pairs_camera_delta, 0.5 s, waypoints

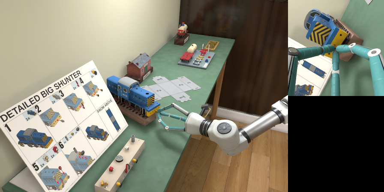R 67 72 1056, -73 -20 66, 13 90 41, 3, tips 0 -10 199, 6 3 199, -5 2 199. Base. Camera 676, 1 -86 -51

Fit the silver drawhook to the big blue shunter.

position x=-4 y=-2 z=+4 rotation rx=+0.0 ry=+0.1 rz=-0.2 grip=-2 thumb thumb_x=+0 thumb_y=+2 thumb_z=-1 index index_x=-12 index_y=-2 index_z=-4 middle middle_x=+12 middle_y=-3 middle_z=-4 | base forward=+0 left=+0 turn_left=+0.0
